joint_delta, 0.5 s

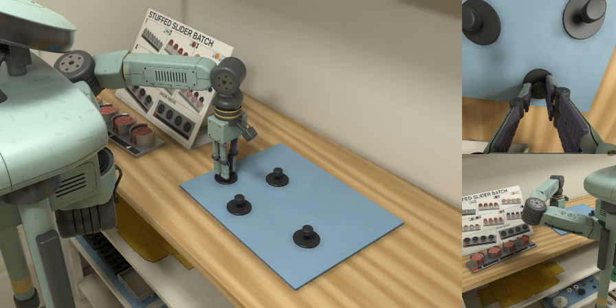R joints -69 109 73 121 66 94 29, 608 28 42, 0 0 -100, -99 -11 0, 22. Torso joints 586. Base. Camera -61 -776 757, 54 64 -54, 77 -64 2

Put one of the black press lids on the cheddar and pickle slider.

R475525438457450554536494
